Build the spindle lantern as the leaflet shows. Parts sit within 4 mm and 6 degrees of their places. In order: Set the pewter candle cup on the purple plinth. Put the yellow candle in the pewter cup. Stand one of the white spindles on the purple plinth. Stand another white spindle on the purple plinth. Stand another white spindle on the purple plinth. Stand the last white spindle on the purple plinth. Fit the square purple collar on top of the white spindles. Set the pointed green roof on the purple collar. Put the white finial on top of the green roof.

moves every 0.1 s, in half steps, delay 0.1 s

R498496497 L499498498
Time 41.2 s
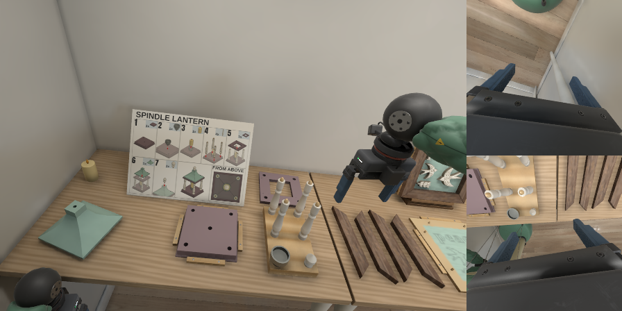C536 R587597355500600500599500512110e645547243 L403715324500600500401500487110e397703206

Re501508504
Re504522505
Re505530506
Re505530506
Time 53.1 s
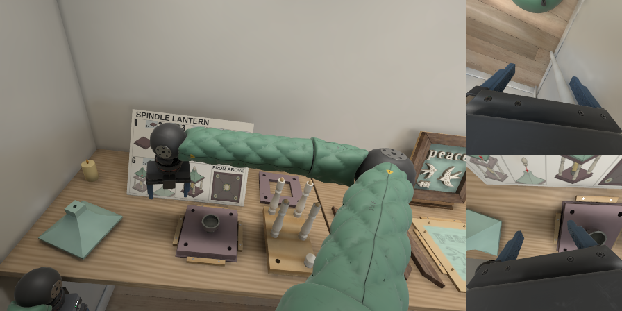C536 R464639386493599512597504525088e593577355 L403715324500600500401500488110e397703206

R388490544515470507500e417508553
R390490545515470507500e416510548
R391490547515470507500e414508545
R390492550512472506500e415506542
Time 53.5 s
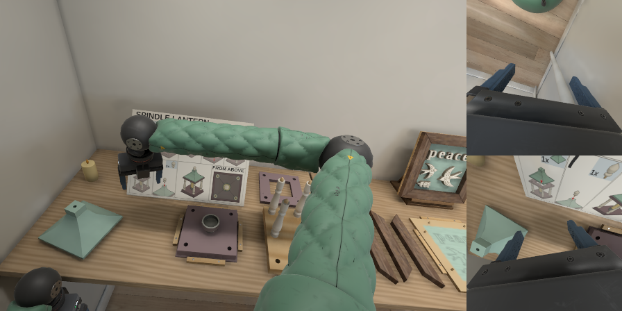C536 R442637395486597518589505545088e576578366 L403715324500600500401500488110e397703206

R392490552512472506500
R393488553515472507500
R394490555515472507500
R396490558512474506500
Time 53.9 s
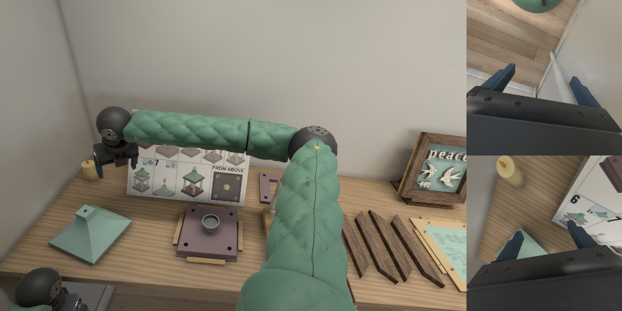C536 R420636406478595523578503562088e558578374 L403715324500600500401500488110e397704206

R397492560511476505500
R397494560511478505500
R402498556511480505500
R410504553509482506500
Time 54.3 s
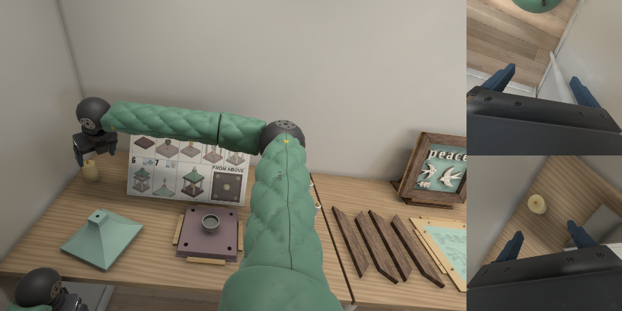C536 R399635418471592525566501575088e540579379 L403715324500600500401500488110e397704206

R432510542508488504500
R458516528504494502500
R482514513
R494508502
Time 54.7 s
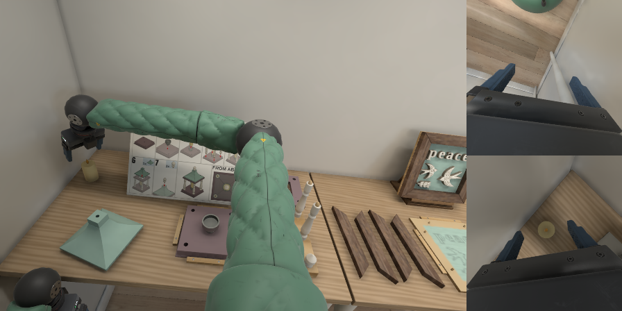C536 R386638426467591526560500580088e527581381 L402715324500600500401500488110e397704206

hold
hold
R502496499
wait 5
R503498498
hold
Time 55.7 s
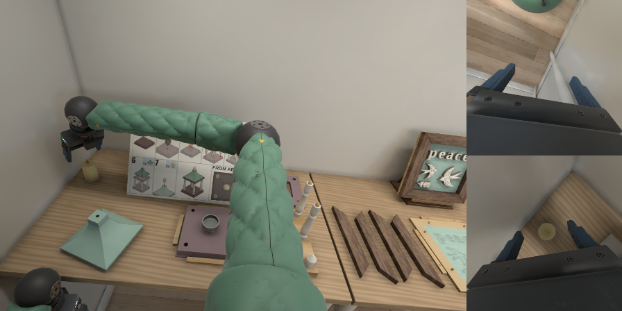C536 R385639426467591526561500580088e526582382 L402715324500600500401500487110e397704206

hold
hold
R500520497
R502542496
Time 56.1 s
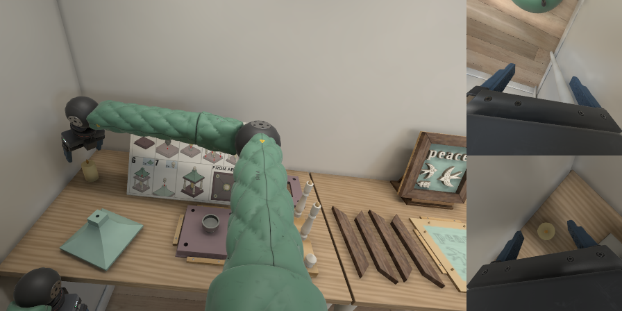C536 R386639426467591526561500580088e526582382 L402715324500600500401500488110e397704206

R503562498
R502560499501500502500
R500550497
R502532496
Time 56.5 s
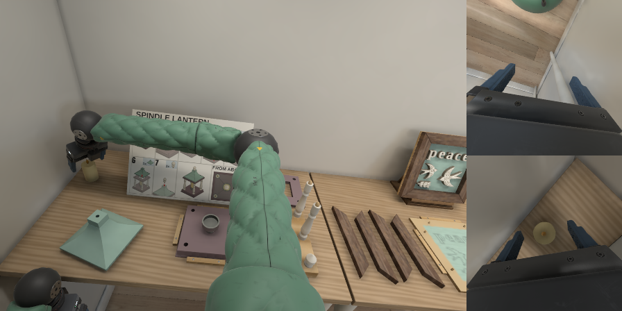C536 R386652426466591526561500580088e526588381 L402715324500600500401500488110e397704206

R500510497
R500502497
hold
hold
hold
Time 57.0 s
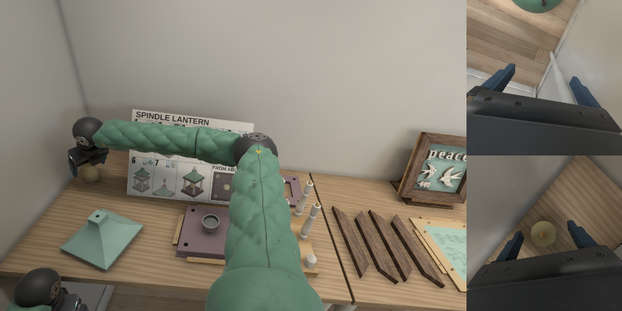C536 R386655426466590526561500580088e526590381 L402715324500600500401500488110e397704206

R500496497500500500460
R500496497500500500460
R500496497500500500460
R502496499500500500460
R502496499500500500460
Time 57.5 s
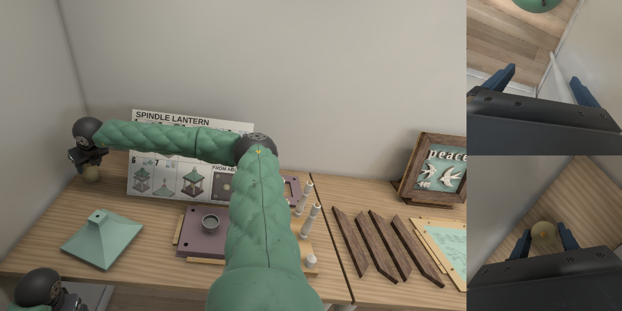C536 R386655426466591526561500580048e526590381 L402715324500600500401500488110e397704206

R502498499500500500460
R500498497500500500490
R500498497500500500490
R502486496500500500490
R505468494
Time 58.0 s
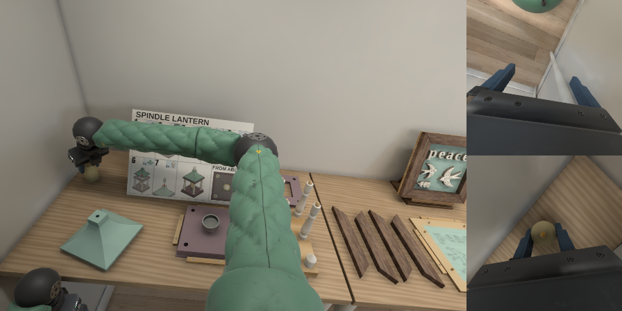C536 R386655426466591526561500580043e526590381 L402715324500600500401500488110e397704206

R523456481500502500500
R551456461500508500500
R574464446500512500500
R589472438500516500500
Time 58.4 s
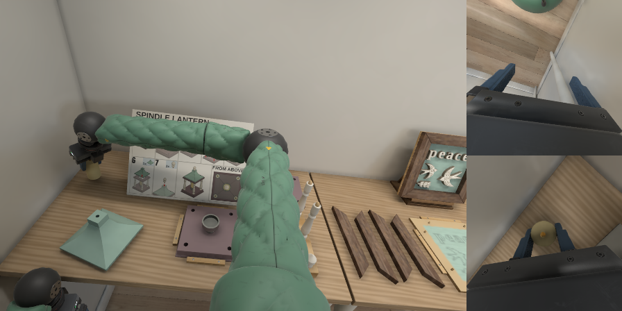C536 R393647421467590527564500577043e532587380 L402715324500600500401500488110e397704206

R596480438500518500500
R599484438500520500500
R598484444500522500500
R599482446499524498500
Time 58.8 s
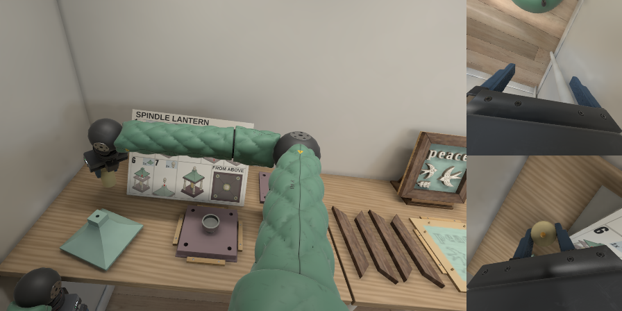C536 R413643409470590532573500568043e551584376 L403715324500600500401500487110e397704206

R603482448499524498500
R605482451499524498500
R606484452500524500500
R604484456500526500500
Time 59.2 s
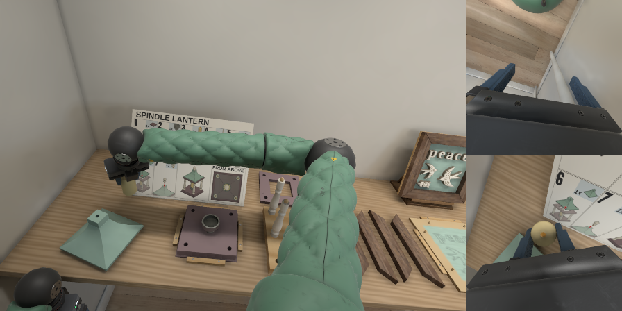C536 R434640399477590536584500555043e569582369 L403715324500600500401500487110e397704206

R605484458499526498500
R608482458499526498500
R607482460499524498500e588486441
R608482458500524500500e588486434
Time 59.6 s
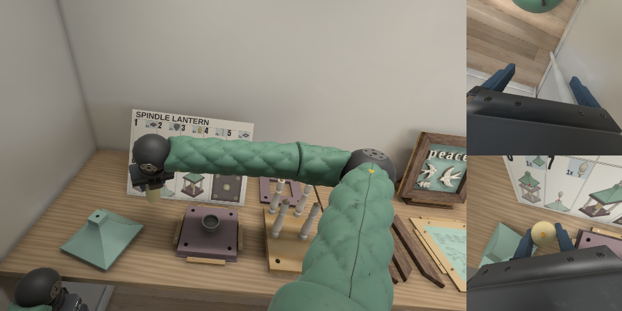C536 R456637391483590539592500539043e587581359 L403715324500600500401500488110e397704206

R608480458500524500500e589484428
R605482458499522498500
R605484461499520498500
R605486461499518498500
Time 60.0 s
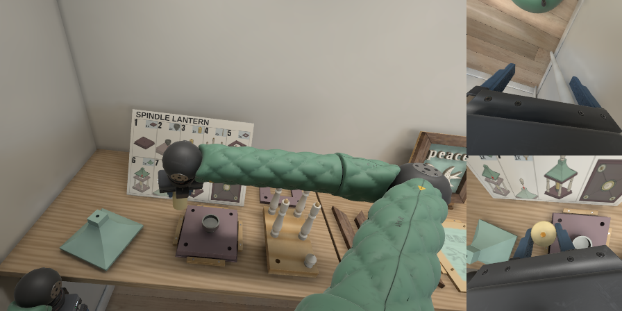C536 R478634383489590541597500524043e606578344 L403715324500600500401500487110e397704206

R602492463500516500500
R587500467500514500500
R563512474
R533520484499504498500
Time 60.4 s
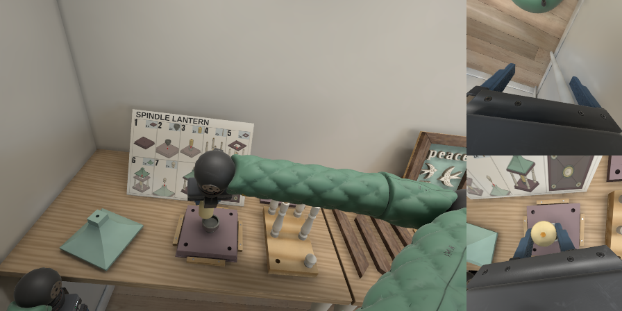C536 R498633376494590542599500514043e622577326 L403715324500600500401500487110e397704206

R510518493
hold
hold
hold
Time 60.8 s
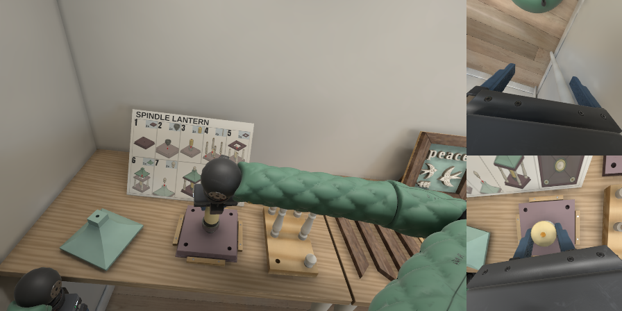C536 R501637375495591542599500513043e625578321 L403715324500600500401500487110e397704206

hold
hold
hold
hold
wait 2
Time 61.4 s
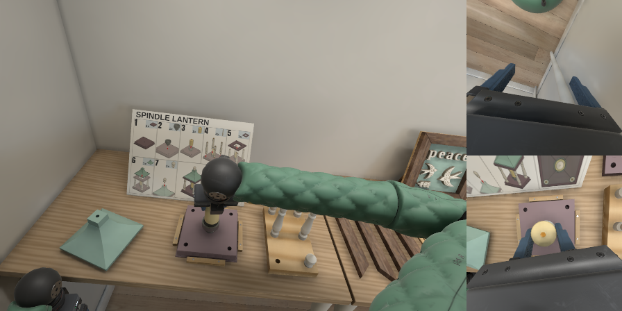C536 R501636375495591542599500513043e625578321 L403715324500600500401500488110e397704206

R496498498
hold
R496496498
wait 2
R498500497
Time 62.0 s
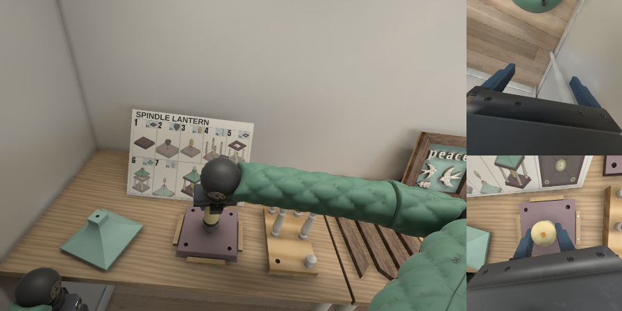C536 R501636375495591542599500513043e624578322 L403715324500600500401500488110e397704206

R496504495
R496510495
R498516497
R499520498e500502500
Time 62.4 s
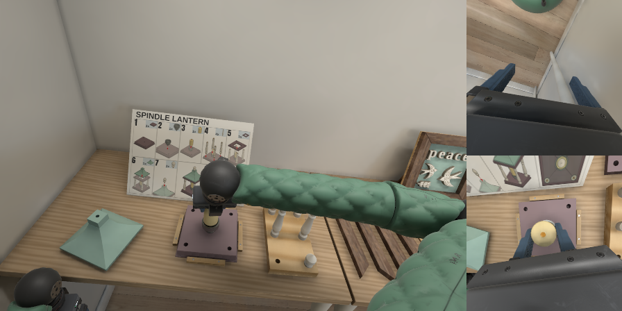C536 R500638374495591542599500513043e624579322 L403715324500600500401500488110e397704206

R499522498
R498512497
R498504497
hold
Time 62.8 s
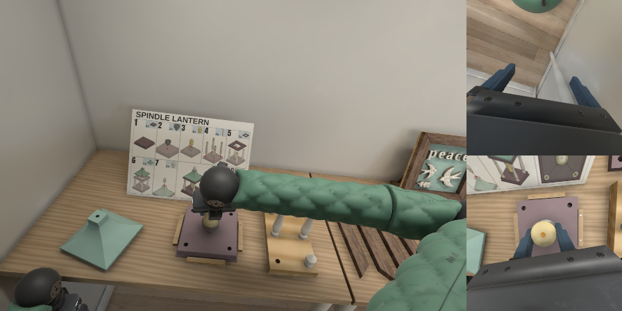C536 R500642375495591542599500513043e624579322 L403715324500600500401500488110e397704206

hold
hold
R499502498500500500535
R499500498
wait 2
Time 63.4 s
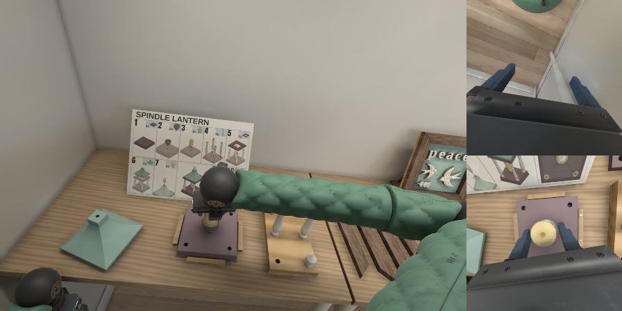C536 R500642375495591542599500513065e624580322 L403715324500600500401500488110e397704206

hold
R498496497
hold
R498496497
R499484498
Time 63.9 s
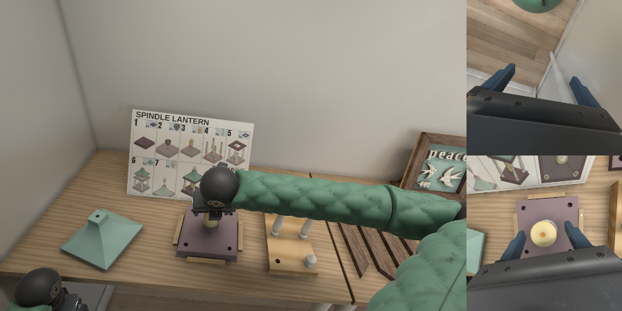C536 R500642375495591542599500513078e624580322 L403715324500600500401500487110e397704206

R499464498
R503438498497502500500
R510414497492504499500
R524408502487506499500
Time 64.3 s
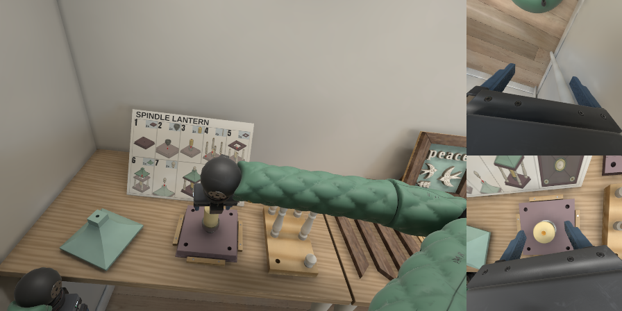C536 R501634375495591541599500512078e624577322 L403715324500600500401500488110e397704206

R536420506486506501500
R556444509484506499500
R577464514484506499500e532482442 Le500500507
R593474512482506499500e538488430
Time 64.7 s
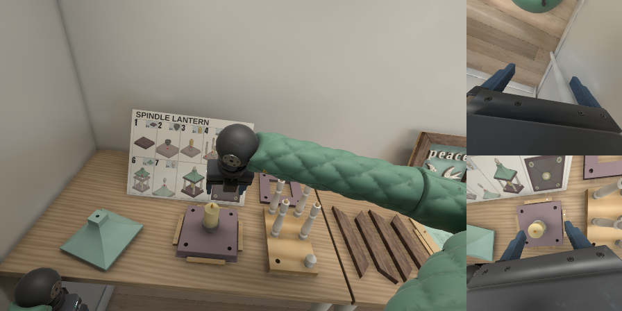C536 R511620376497595531600501508078e628571316 L403715324500600500401500488110e397704206

R600478504482506499500e538492423
R605478495479508498500
R605478485479508498500
R598482478482508499500
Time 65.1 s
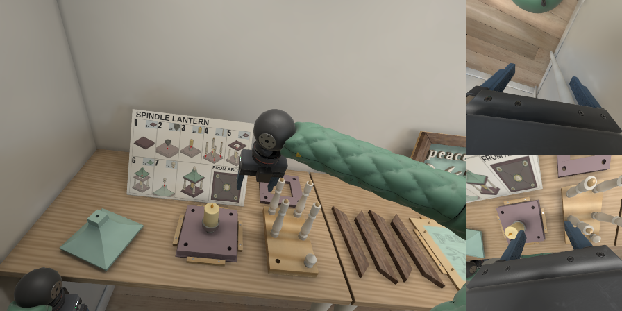C536 R531616377498598518600501503078e636569301 L403715324500600500401500487110e397704206

R583492474484506499500
R564512476486506498500
R549542482487504499500
R532566487489504498500
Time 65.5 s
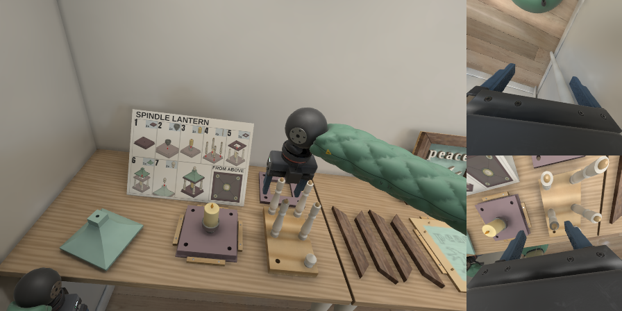C536 R548617373499600507600501499078e641570287 L403715324500600500401500487110e397704206

R519580489490504500500
R507572493494502499500
R502552496497502500500
R499528498
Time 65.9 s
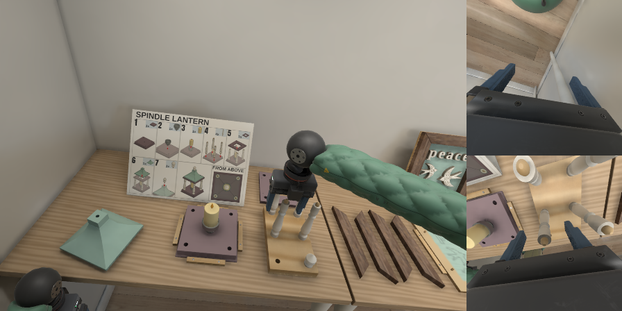C536 R552632372500600501600500497078e642572284 L403715324500600500401500487110e397704206

R499510498
R498500497
hold
hold
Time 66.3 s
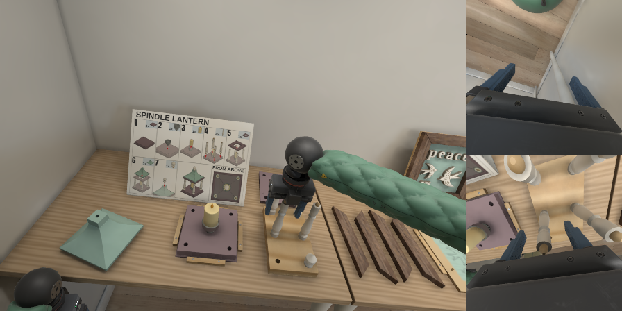C536 R552635371500600501600500496078e642572284 L403715324500600500401500488110e397704206

hold
R499496498500500500460
R499496498500500500460
R499496498500500500460
R498498497502500499460
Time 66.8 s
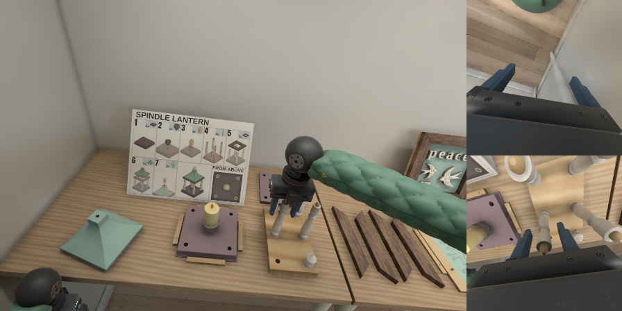C536 R552635372499600500600501496040e642572284 L403715324500600500401500488110e397704206

R498498497502500499468
hold
R499486498
R497464500
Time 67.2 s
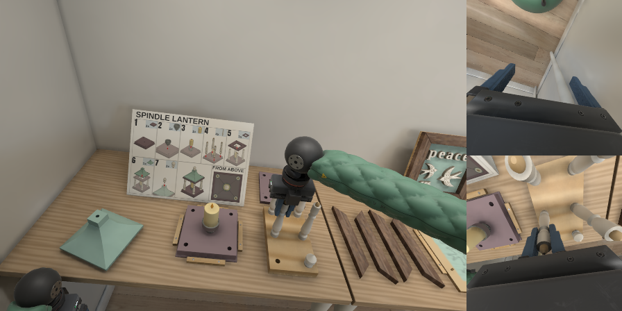C536 R552635371500600501600500496021e642572284 L403715324500600500401500487110e397704206

R492442496
R482428489
R460438475
R435460461e491490531
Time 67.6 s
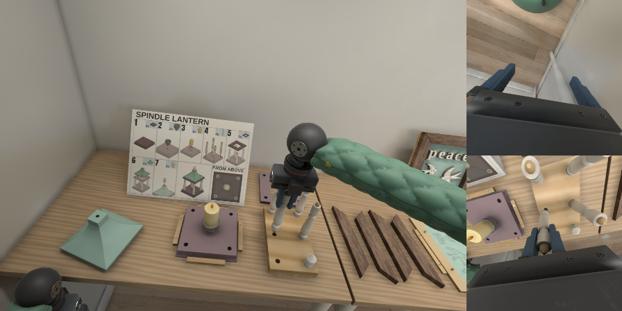C536 R550623370500600501600500496021e642571284 L403715324500600500401500487110e397704206

R411484456e483492552 Le504500505
R397494461e474496570
R388500468e466502589
R385498475498498501500e458500599
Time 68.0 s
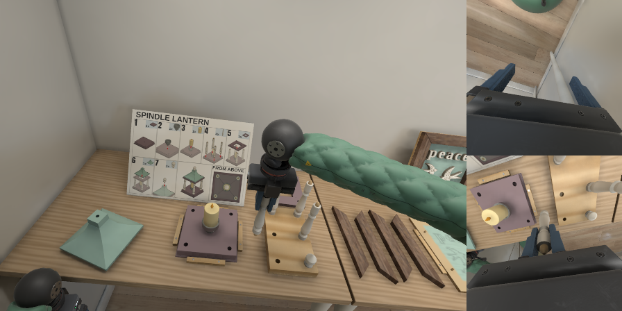C536 R531621362500600501600500496021e638570294 L403715324500600500401500487110e397704206

R384500480e449498606
R381500483e441500612
R382500487e432498614
R380502491e421498616
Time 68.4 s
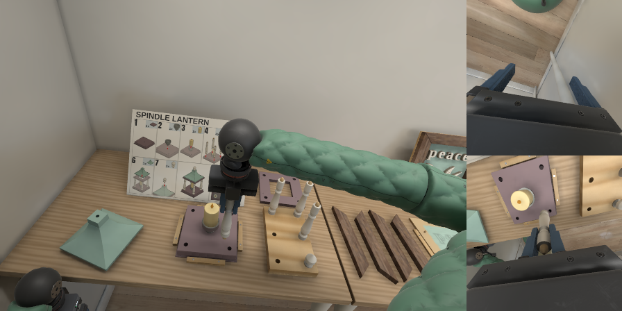C536 R508621359500600500600500497021e628569316 L403715324500600500401500488110e397703206

R388508492
R403516492
R431522493
R462526495
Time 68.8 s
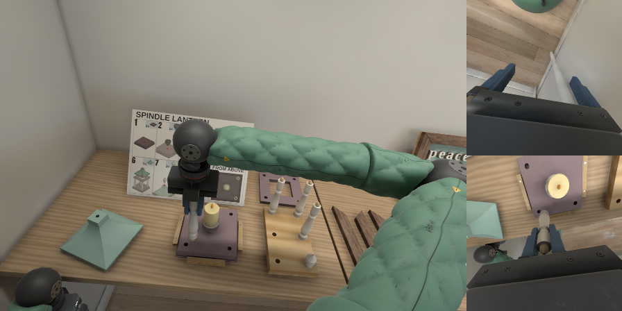C536 R487624358500600500600500497021e612570338 L403715324500600500401500488110e397704206

R488520497
hold
hold
hold
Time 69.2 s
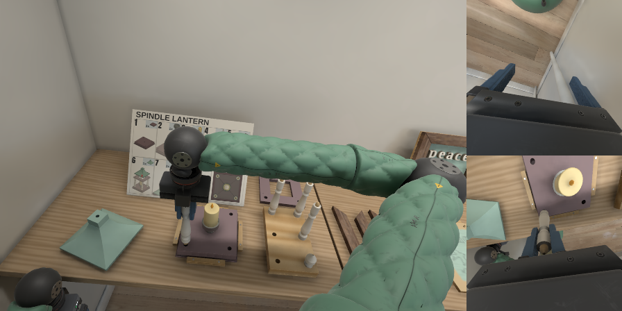C536 R484628357500600500600500497021e608572342 L403715324500600500401500488110e397704206

hold
hold
hold
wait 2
R499502498
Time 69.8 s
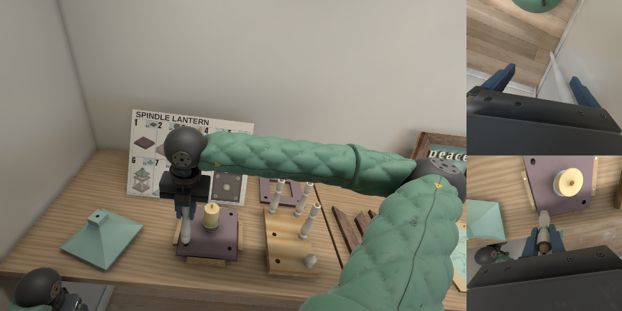C536 R484628358500600500600500497021e608572342 L403715324500600500401500487110e397704206

R497506500
R497512500
R498514497
R499520496
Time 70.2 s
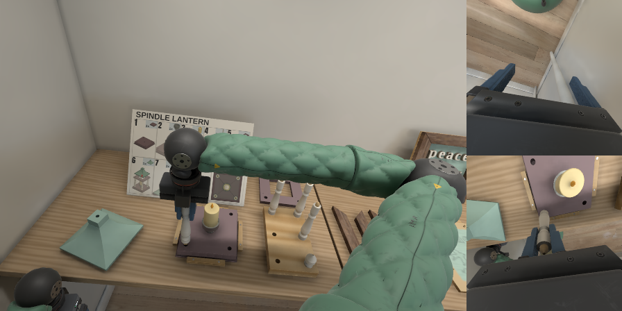C536 R484629358500600500600500497021e608573342 L403715324500600500401500488110e397704206

R498522497
R499522498
R499518498
hold
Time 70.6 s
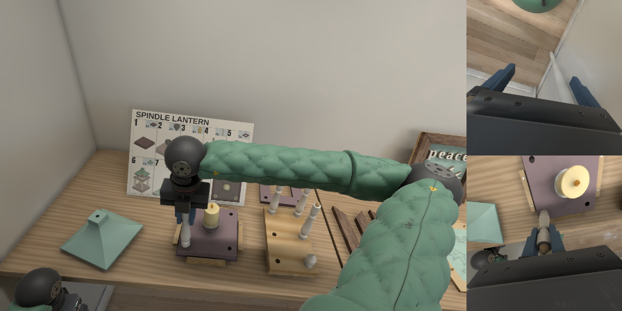C536 R484634358500600500600500497021e608576342 L403715324500600500401500488110e397704206

R498504497
hold
hold
hold
R498504497502500499535
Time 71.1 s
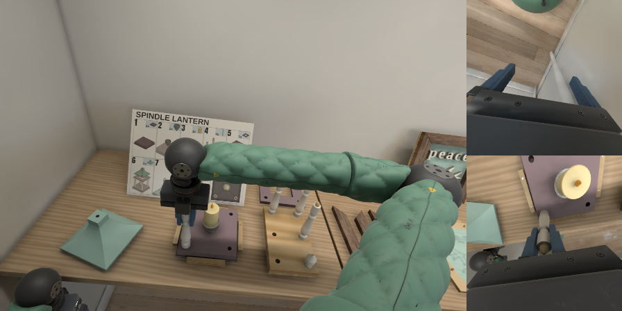C536 R484635358500600500600500497021e608576342 L403715324500600500401500488110e397704206

Re497496502
hold
hold
hold
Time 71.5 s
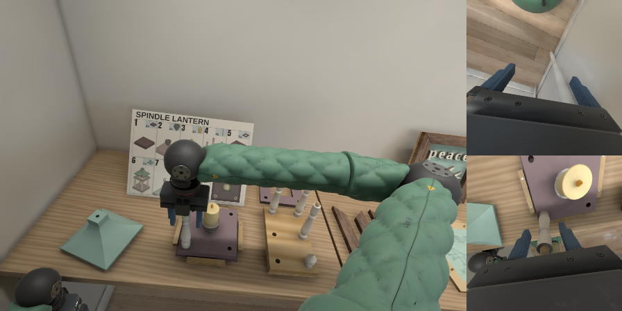C536 R484636358500600501600500497056e608575343 L403715324500600500401500488110e397704206

hold
hold
R499494498
R499482498
R498460497
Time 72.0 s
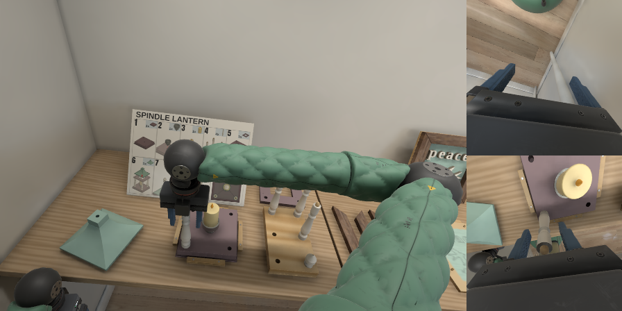C536 R484635358500600501600500497056e608575342 L403715324500600500401500488110e397704206

R499432498
R503410500
R514404509
R527414517e524462475
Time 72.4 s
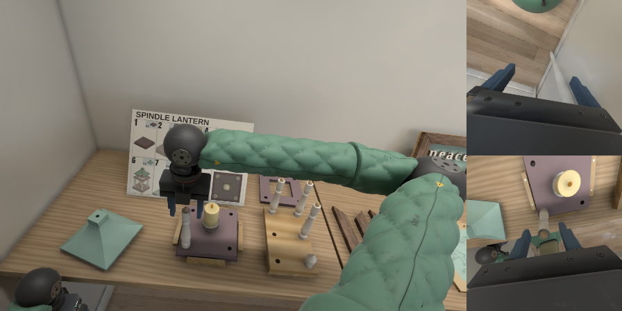C536 R484623358500600501600500497056e608570342 L403715324500600500401500488110e397704206

R544430530
R559452541
R574474550
R585488559
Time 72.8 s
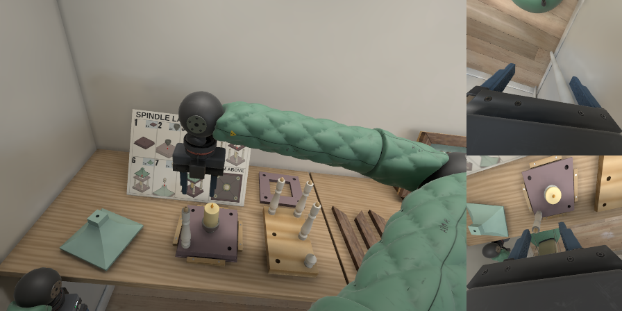C536 R493610364500600501600500497056e614564335 L403715324500600500401500488110e397703206

R591500560e547510439
R596506564e543508439
R596506561500500500500e536508444
R599506559e531512448
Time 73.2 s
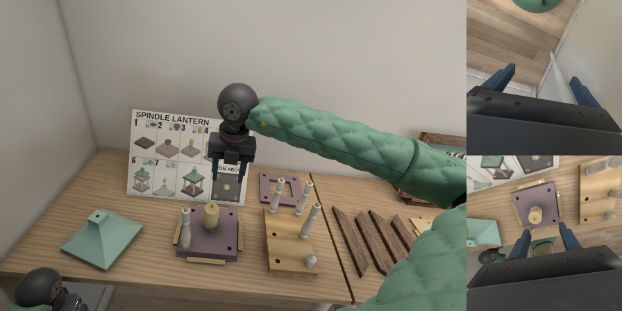C536 R511609377500600501600500497056e624565323 L403715324500600500401500487110e397703206

R599502554e531506448
R604504551
R602504542
R597506528
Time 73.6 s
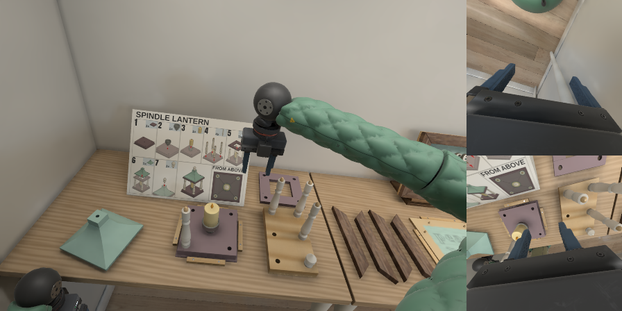C536 R532611389499600500600501497056e631567311 L403715324500600500401500487110e397704206

R578522515
R557548508499502498500
R538576505
R520588503
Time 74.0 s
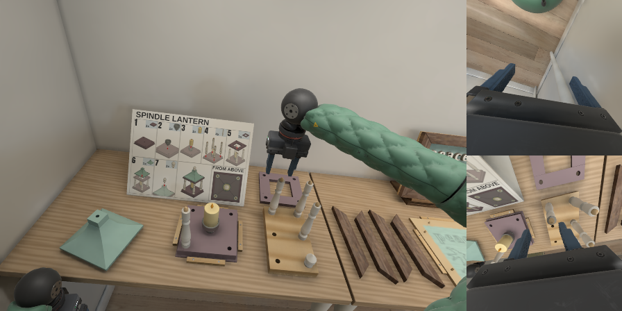C536 R549616393500600500600500497056e635570302 L403715324500600500401500487110e397704206

R507580500502500499500
R502560496e502506499
R499532496
hold
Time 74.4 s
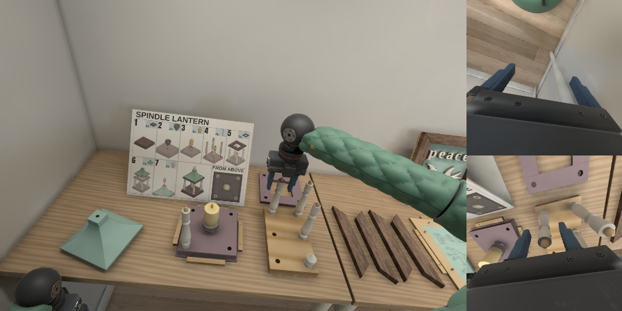C536 R553633394500600500600500496056e636573300 L403715324500600500401500488110e397704206

hold
hold
hold
hold
R499496498500500500460
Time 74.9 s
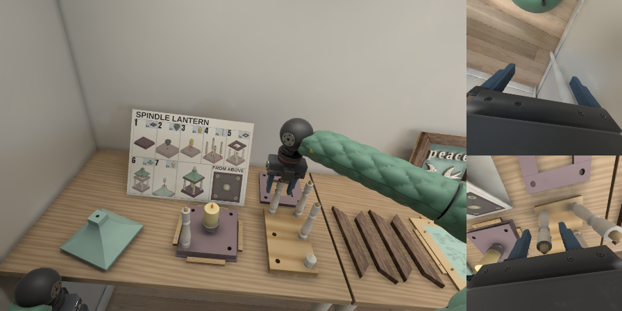C536 R553635394500600500600500496056e636572300 L403715324500600500401500488110e397704206

R499496498500500500460
R498496497500500500460
hold
R498496497500500500464
hold
